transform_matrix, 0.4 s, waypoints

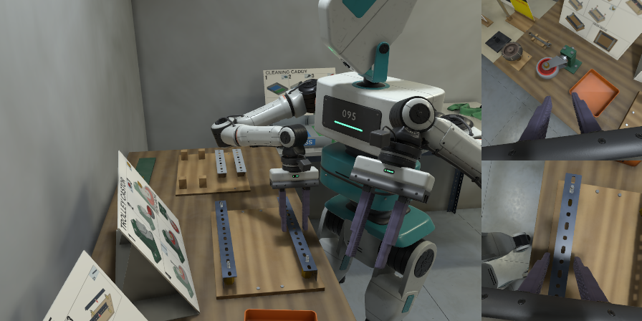R 323 -14 66, 11 19 -98, 87 -50 0, 50. L 504 364 270, 48 13 -87, 26 -97 0, 43. Base. Camera 1032 738 728, -52 -75 -41, -82 58 -2
right matrix: 0.485 0.868 0.105 0.323 0.848 -0.496 0.185 -0.014 0.213 0.000 -0.977 0.066; gripper: 0.050
left matrix: 0.836 0.257 0.485 0.504 0.223 -0.966 0.129 0.364 0.501 0.000 -0.865 0.270; gripper: 0.043
base: 0.000 0.000 0.000

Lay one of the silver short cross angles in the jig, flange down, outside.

right matrix: 0.482 0.870 0.102 0.340 0.850 -0.493 0.186 -0.084 0.212 -0.003 -0.977 0.095; gripper: 0.053
left matrix: 0.836 0.257 0.485 0.504 0.223 -0.966 0.129 0.364 0.502 0.000 -0.865 0.271
